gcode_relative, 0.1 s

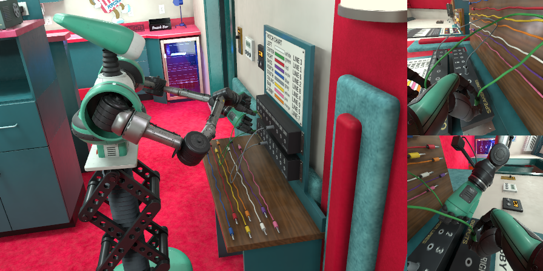R 578 139 1043, 79 0 -61, -1 100 0, 9, tips 15 30 124, 15 64 125, 6 44 74, -10 41 66, -22 39 59. L 584 184 931, 80 0 -60, 0 100 0, 9, tips 15 -29 125, 15 -64 125, 6 -43 74, -10 -41 65, -21 -39 59. Base. Camera 217 -1347 1638, 8 91 -41, 99 -13 -8

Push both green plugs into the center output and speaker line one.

T1 G91 G1 X-0.2 Y-0.3 Z0.3 A-0.2 B-0.2 C0.0 S4.4
T2 G91 G1 X0.0 Y0.0 Z0.0 A0.0 B0.0 C0.0 S1.4
